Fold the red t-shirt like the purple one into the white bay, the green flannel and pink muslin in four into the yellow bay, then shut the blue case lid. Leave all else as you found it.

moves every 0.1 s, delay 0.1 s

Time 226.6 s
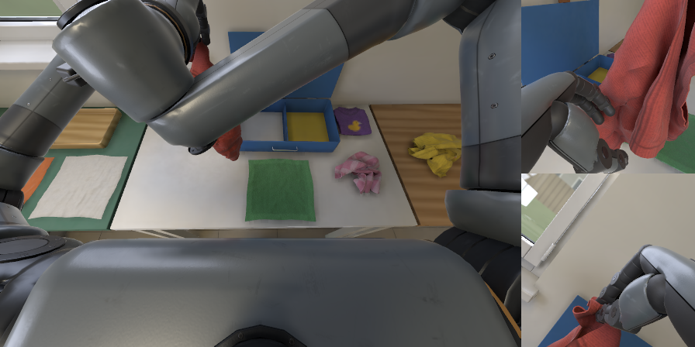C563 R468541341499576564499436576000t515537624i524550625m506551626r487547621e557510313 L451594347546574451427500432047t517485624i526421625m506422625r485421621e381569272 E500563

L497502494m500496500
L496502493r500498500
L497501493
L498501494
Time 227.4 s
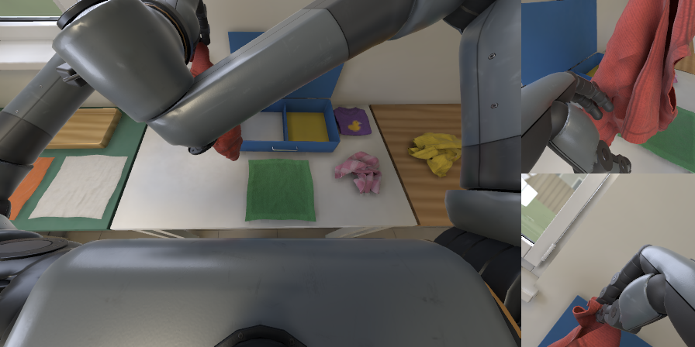C563 R468541341499576564499436576000t515537624i524550625m506551626r487547621e557510313 L449595343546574451427500432061t517492624i527414625m506414625r484414621e379568267 E500563

L502500497
L505500495
L507501492
L509501490
L510500490
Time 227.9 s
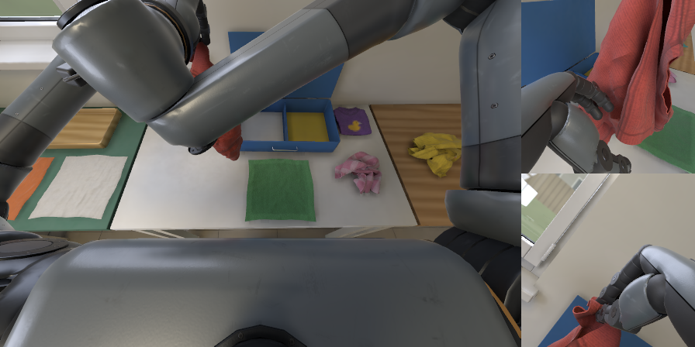C563 R468541341499576564499436576000t515537624i524550625m506551626r487547621e557510313 L451595341546574451427500432061t517492624i527414625m506414625r484414621e379568266 E500563

L510500490
L510501490
L509501490
L507500491e497495495
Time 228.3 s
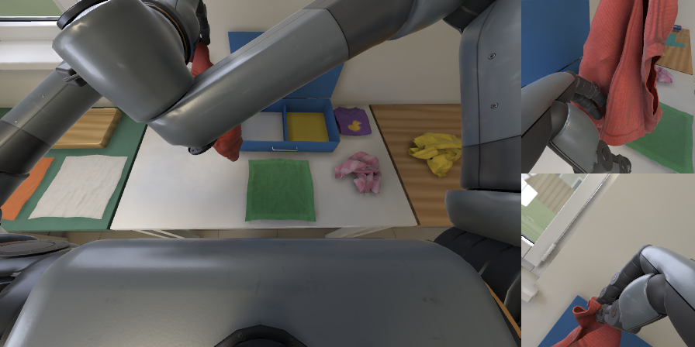C563 R468541341499576564499436576000t515537624i524550625m506551626r487547621e557510313 L455595337546574451427500432061t517492624i527414625m506414625r484414621e378567263 E500563

L505500494
L503500497
hold
L500500500
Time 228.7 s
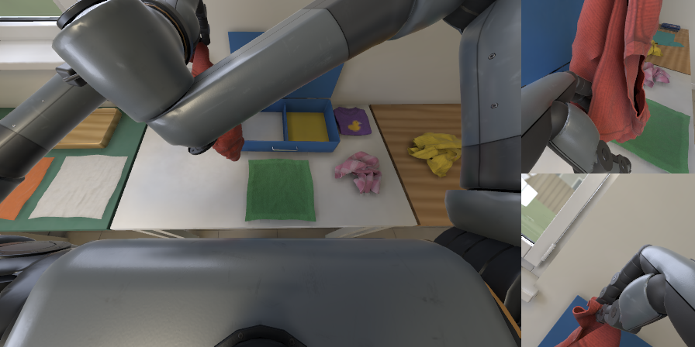C563 R468541341499576564499436576000t515537624i524550625m506551626r487547621e557510313 L458595334545574451427500432061t517492624i527414625m506414625r484414621e377566262 E500563

hold
hold
hold
hold
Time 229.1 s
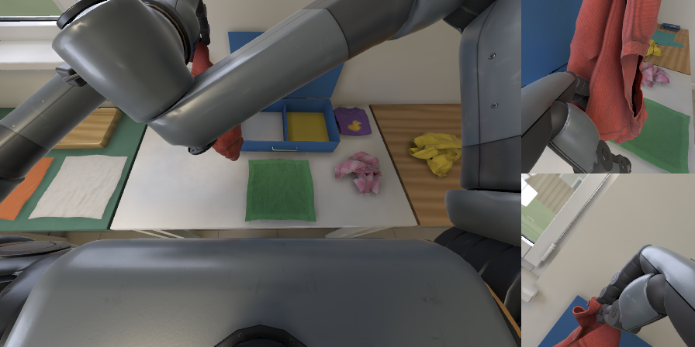C563 R468541341499576564499436576000t515537624i524550625m506551626r487547621e557510313 L458596334546574451427500432061t517492624i527414625m506414625r484414621e377566262 E500563

hold
hold
hold
hold
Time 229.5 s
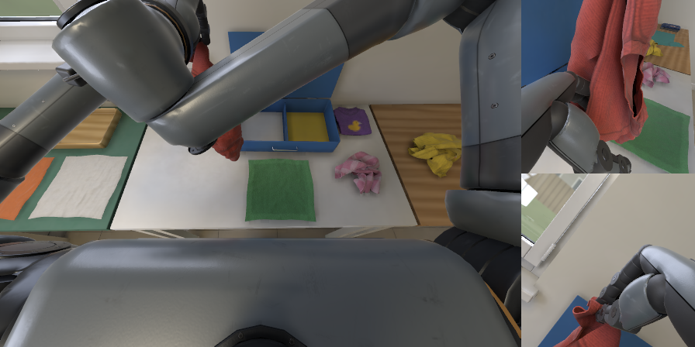C563 R468541341499576564499436576000t515537624i524550625m506551626r487547621e557510313 L458596334546574451427500432061t517492624i527414625m506414625r484414621e377566262 E500563

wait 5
Lt500496500i500504500m500503500r500503500
Lt500494500i500505500m500505500r500505500
Li500505500m500505500
Lt500495500i500505500m500505500r500505500
Lt500496500i500505500m500505500r500505500
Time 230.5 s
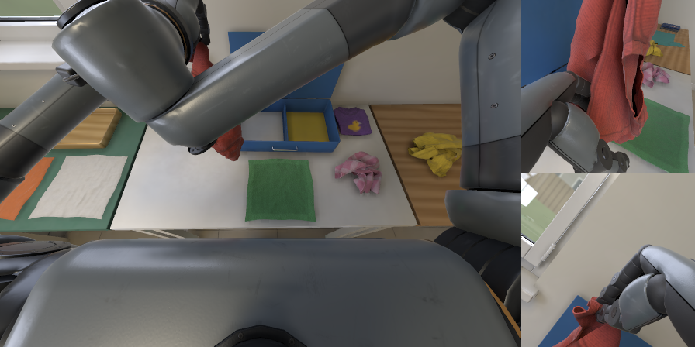C563 R468541341499576564499436576000t515537624i524550625m506551626r487547621e557510313 L458596334546574451427500432051t517487624i527419625m506419625r484418621e377566262 E500563

Lt500496500i500505500m500505500r500505500
Lt500497500i500505500m500505500r500505500
Lt500496500i500505500m500505500r500505500
Lt500496500i500505500m500505500r500505500
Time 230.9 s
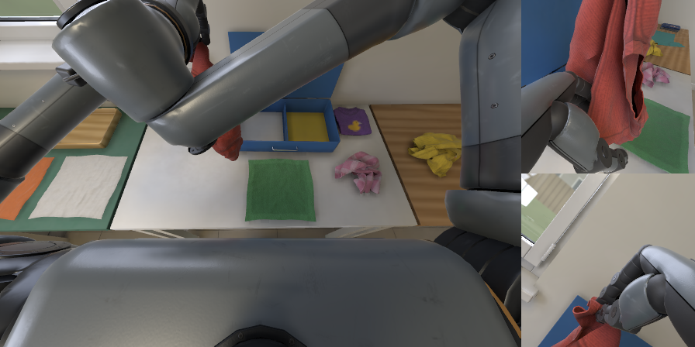C563 R468541341499576564499436576000t515537624i524550625m506551626r487547621e557510313 L458596334546574451427500432041t517483624i526425625m506425625r485424621e377566262 E500563

Lt500496500i500505500m500505500r500505500
Lt500496500i500505500m500505500r500505500
Lt500496500i500505500m500505500r500505500
Lt500496500i500505500m500505500r500505500
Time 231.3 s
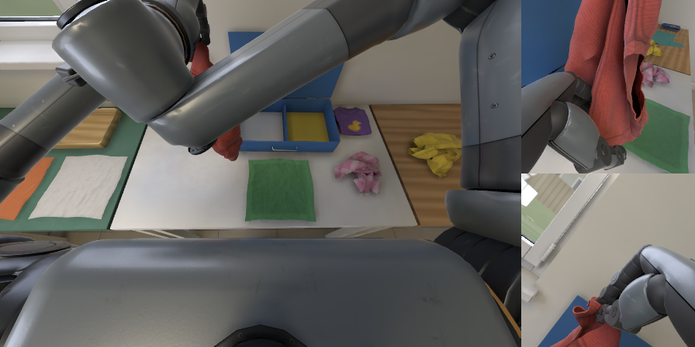C563 R468541341499576564499436576000t515537624i524550625m506551626r487547621e557510313 L458596334546574451427500432031t517478624i526431625m506431625r485430621e377566262 E500563

Lt500496500i500505500m500505500r500505500
Lt500496500i500505500m500505500r500505500
Lt500495500i500505500m500505500r500505500
Lt500495500i500505500m500505500r500505500
